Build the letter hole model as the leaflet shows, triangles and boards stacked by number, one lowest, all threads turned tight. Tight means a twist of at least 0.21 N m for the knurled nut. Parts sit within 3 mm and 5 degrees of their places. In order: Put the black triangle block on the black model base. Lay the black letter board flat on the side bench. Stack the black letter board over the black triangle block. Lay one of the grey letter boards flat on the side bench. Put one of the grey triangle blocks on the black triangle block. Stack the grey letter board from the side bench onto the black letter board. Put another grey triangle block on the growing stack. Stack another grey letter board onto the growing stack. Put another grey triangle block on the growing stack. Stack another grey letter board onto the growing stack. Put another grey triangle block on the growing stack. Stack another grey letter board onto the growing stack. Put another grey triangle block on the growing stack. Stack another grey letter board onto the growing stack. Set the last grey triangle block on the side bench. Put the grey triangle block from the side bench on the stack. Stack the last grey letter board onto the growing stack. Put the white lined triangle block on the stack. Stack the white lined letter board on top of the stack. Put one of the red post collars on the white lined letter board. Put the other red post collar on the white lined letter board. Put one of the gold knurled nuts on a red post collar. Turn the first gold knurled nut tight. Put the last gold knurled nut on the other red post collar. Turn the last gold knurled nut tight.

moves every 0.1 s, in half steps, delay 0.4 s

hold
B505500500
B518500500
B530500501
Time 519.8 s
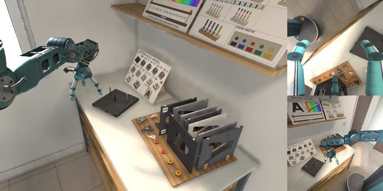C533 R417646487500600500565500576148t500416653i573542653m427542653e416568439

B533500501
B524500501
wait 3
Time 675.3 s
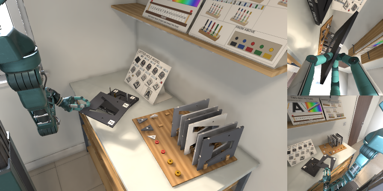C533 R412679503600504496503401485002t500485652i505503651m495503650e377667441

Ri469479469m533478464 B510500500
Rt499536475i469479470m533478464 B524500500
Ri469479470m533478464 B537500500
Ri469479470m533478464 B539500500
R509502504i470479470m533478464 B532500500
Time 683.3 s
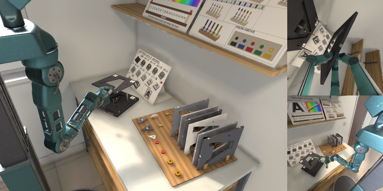C533 R440668528520502598499400502002t500485652i506503652m495503650e396670418

Rt499536474i479480481m533474457
R500506500t499536474i479480481m533474457
R500512500t499536474i479480481m533474456
R501516498t499536474i479480481m533474456
R501516498t499536474i479480481m533474456
R500516500t499536474i479481481m533474456
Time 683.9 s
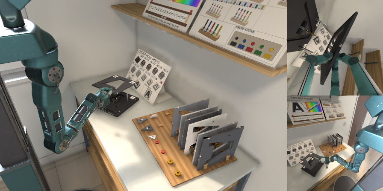C533 R440670528520502598499400502002t500485652i506503652m495503650e396670418

R500516500t499536474i479481481m533474456
R500514500t499536474i479481481m533474456
R500516500t499536474i479481481m533474456
R500514500t499536474i479481481m533474456
R498514499t499536474i479481481m533474456
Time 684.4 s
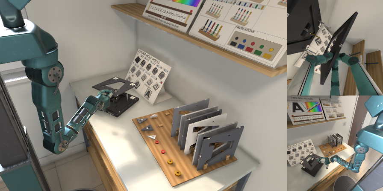C533 R440674528520502598499400502002t500485652i506503652m495503650e396670416

R498512499t499536474i479481481m533474456
R500508500t499536474i479481482m533474457
R500506500t499536474i479481482m533474457
R500504500t499536474i479480482m533474457
Rt499536474i479480481m533474456
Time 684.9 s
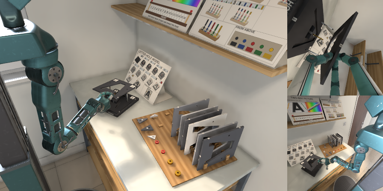C533 R440678528520502598499400502002t500485652i506503652m495503650e395670416

R500500500t499536474i479480481m533474456
Rt499536474i479480481m533474456
Rt499536474i479480481m533474456
R500500500t499536474i479480481m533474456
R500506500503498497500t499536474i479480481m533474456
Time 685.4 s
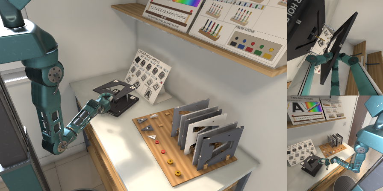C533 R440680528520502598499400502002t500485652i506503652m495503650e395670416

R500514500507494494500t499536474i479480481m533474456
R501518498t499536474i479480482m533474457
R501518498t499536474i479480482m533474457
R501516498t499536474i479480482m533474457
R500516500t499536474i479480481m533474456
R498518499t499536474i479480481m533474456
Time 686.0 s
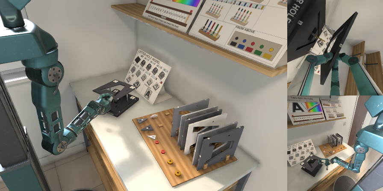C533 R440681528518500598498400500002t500485652i506503652m495503650e395670415

R498516499t499536474i479480482m533474457
R500510500t499536474i480480482m533474457
Rt499536474i480480482m533474457
Rt499536474i480480482m533474457
Rt499536474i480480482m533474457
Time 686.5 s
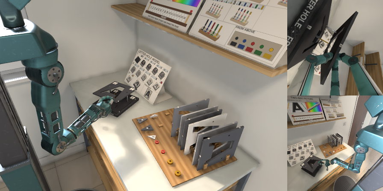C533 R440686528517499599497400499002t500485652i506503652m495503650e394670415

R500500500t499536474i480480482m533474457
R500510500t499536474i480480482m533474457
R500524500t499536474i480480482m533474457
R501532498t499536474i480480482m533474457
R501530498t499536474i480480482m533474457
R498530499t499536474i480480482m533474457
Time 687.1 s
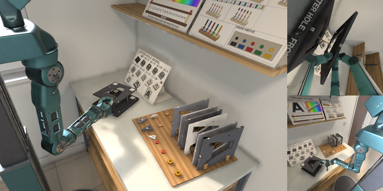C533 R440688528517499599497400500002t500485652i506503652m495503650e395670415

R498528499t499536474i480480482m533474457
R500520500t499536474i480480482m533474457
Rt499535476i470484473m532473459
Rt499535476m532473459
Rt499535476m532473459
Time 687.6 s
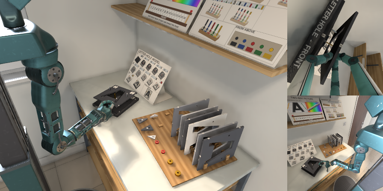C533 R440695528517499599497400499002t500485652i506503652m495503650e395670416

Rt500520489i484491487m523480476
Rt500497501i509505500m492504500
Rt500497501m491505500
Rt500497501i510506501m491505500
Rt500499500i511506501m489506501
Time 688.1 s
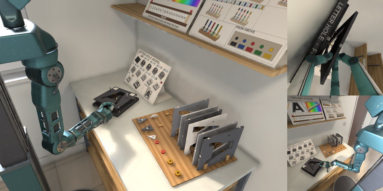C533 R440698528517499599497400500001t500485652i505503652m495503650e395670416

Rt500502499i505503501m496502502
Rt500504498i499499500m500500501
Rt500505498i495497500m504498501
Rt500505498
Rt500503499
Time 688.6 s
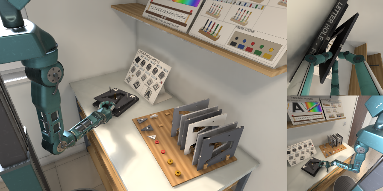C533 R440697528517499599497400499022t500482653i518510652m484509650e395670416

Rt500502500i496498499
Rt500501501i495497499
Rt500500501i494496498
hold
R499500502488500502500t500500499
R499504502476500505500t500500498i498499498
R501504503472500505500
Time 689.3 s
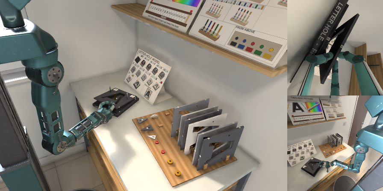C533 R440698528517499599497400499014t500485653i513508653m487508651e395670416

R501504503472500505500t500503499i506503501
R501504503472500505500t500505499i509505503
R501502503471500507500t500506499i509505503
R501502503471500507500t500505499i502501501
R501500503472500505500i497498500
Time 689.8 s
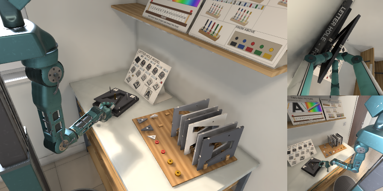C533 R440699528517515597500401516013t500482652i510506651m487507651e396670418

R498500488479500504500t500502500i495497499
R494500474486500503500t500501499i495497498
R495500472483500504500t500501498i492495497
R496498479477500503500t500501497i490494496
R499496491477500503500t500501497i495497498
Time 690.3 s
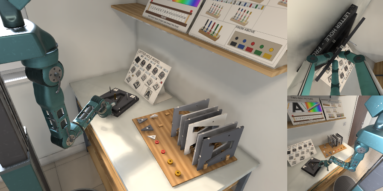C533 R440700528516541590505409541017t500485653i517510654m487508651e401671426

R500500500477500503500t500499500i502501501m500500501
R502500505477500503500i506504502
R501498503479500504500t500499502i506504502
R497492488488500503500m500500501
R493486471495500502500
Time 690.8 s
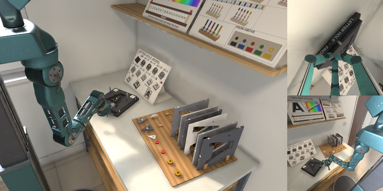C533 R439700523514559580508419558010t500485650i509505651m487508651e404670431

R492484462i501501500
R494484463
R497490477
hold
hold
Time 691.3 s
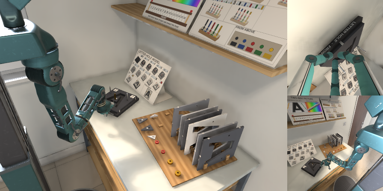C533 R438699519513567573509426566016t500484652i515508653m487508653e405670434

R499500502
hold
hold
R500498500
hold
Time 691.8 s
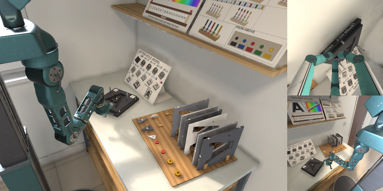C533 R438697515513567573509426566016t500484652i515509653m487508653e404670431

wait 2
R521496496504520506500t500495500i503502500m495503500
R546492489507544514500t500489500i508505500m490506500
R574490484510568522500t500485500i512507500m486508500
R594490479514586530500t500484500i513508500m486508500
R602498476512592538500
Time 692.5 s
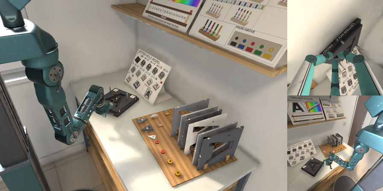C533 R438697515513567573509426566016t500484652i515509653m487508653e404670431

R600506475508592543500t500495500
R598510474505590545500
R597510472504590547500
R597506465502590551500
R595500456502590553500
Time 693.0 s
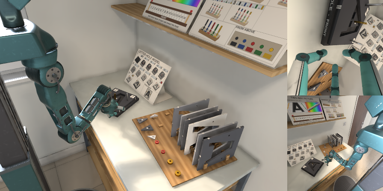C533 R458695511541567561561429536052t500465652i529517653m471517653e408670434

R592494446498592556500
R587490437495590559500
R575486436494580554500
R561486439493568547500
R543486449493554536500
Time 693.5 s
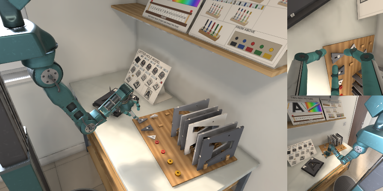C533 R485697501542587525588466467056t500464652i531518653m469518653e426665445

R528488464496538524500
R512492481499520513500
hold
R500500500
hold
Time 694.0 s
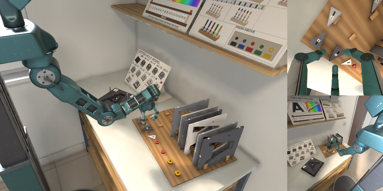C533 R503694484503600500551499414056t500464652i531518653m469518653e451652445

R500504500
R500518500
R502532501
R502540501
R502542501
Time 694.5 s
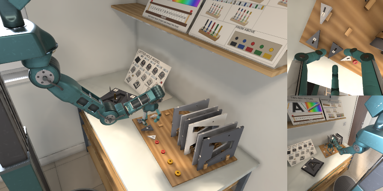C533 R504694483500600500547500412056t500464652i531518653m469518653e452651445

R500538500
R500534500
R500530500
R500524500
R500514500
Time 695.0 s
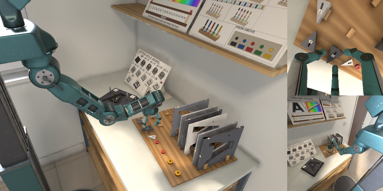C533 R504702483500600500547500412056t500464652i531518653m469518653e451652445

hold
hold
R500500500
hold
hold
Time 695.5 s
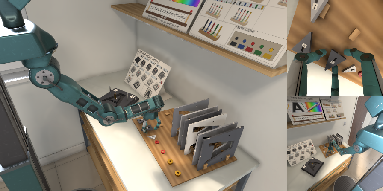C533 R504709483500600500547500412056t500464652i531518653m469518653e451652444

Ri499500500
Rt500505500i496497500m504497500
hold
Rt500505500i496497500m505497500
Rt500505500i495497500m505497500
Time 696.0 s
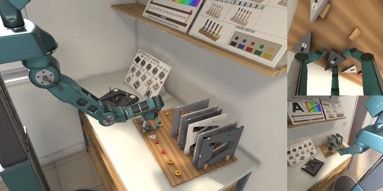C533 R504709483500600500547500412056t500464652i531518653m469518653e451653444

Rt500505500m505497500
Rt500505500i495497500m505497500
Rt500505500i495497500m505497500
Rt500505500i495497500m501500500
Rt500503499i496498498m505497498
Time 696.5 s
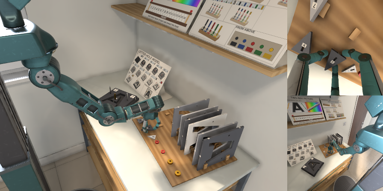C533 R504709483500600500547500412044t500470652i526515653m473515653e451653444

Rt500508496i490494494m513493494
Rt500513494i483490491m520488490
Rt500515493i482490491m521488490
Rm520489490
Ri484491492
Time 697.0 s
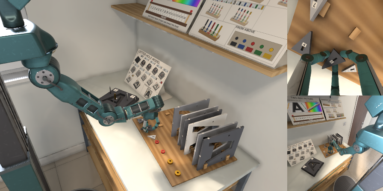C533 R504708483500600500547500412035t500475653i521512653m476514653e451653444

hold
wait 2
R500490500
R500476500
R500456500
R500444500
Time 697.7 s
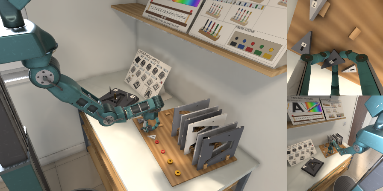C533 R504709483500600500547500412032t500476652i520511651m478513652e451653444

R500460500
hold
hold
hold
hold
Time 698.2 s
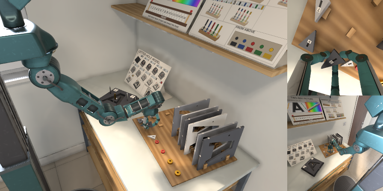C533 R505700483500600500547500412032t500476652i520511651m478513652e451652445

Rm519488490
Rm519488490
Rm519488490
Rm519487490
Rm519487490
Rm519487490
R501500503499498497500m519487490
R504500521498482488500m518487490
R505498544499460478500m518487490
R507496570499434462500m518487490
R507492590498414454500m518487490
R502488598497406451500m518487490
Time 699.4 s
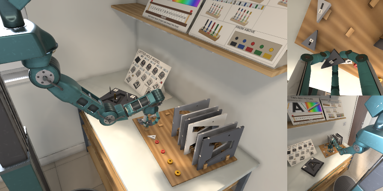C533 R505699483501600500547499412032t500476652i520511651m478513652e451652445

R495488598498406454500m518487490
R489488593495408456500m518487490
R482488588491408459500m518487490
R475486585490406461500m518487490
R469484583487406464500m518487490
